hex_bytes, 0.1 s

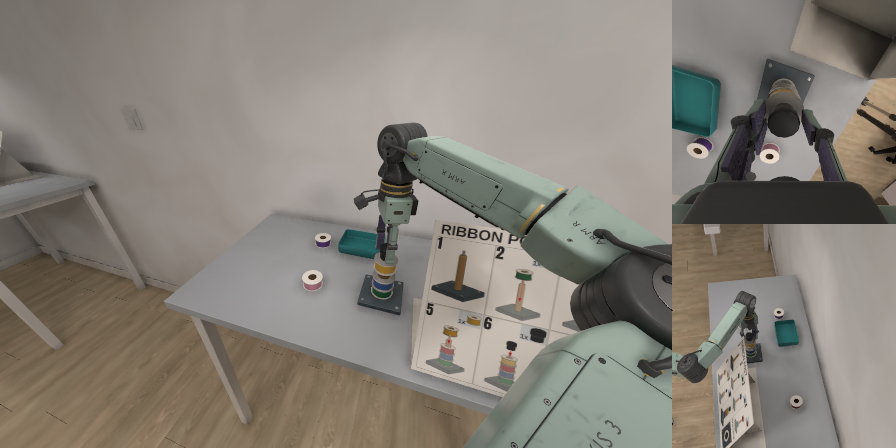R 124 329 446, 0 100 0, 0 0 -100, 46. Base. Camera 484, 0 50 87, 100 0 0

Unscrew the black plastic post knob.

8008008007FD7FFA859E2800800800
